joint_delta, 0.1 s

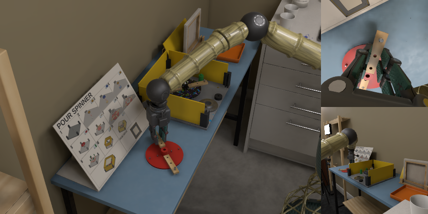R joints 114 -4 63 68 -56 -75 -74, 792 252 39, 0 0 -100, -69 -72 0, 21. Torso joints 461. Base. Camera 331 1327 1173, 30 -71 -64, -92 -38 -1

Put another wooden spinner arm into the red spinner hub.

R492498492504497513503479
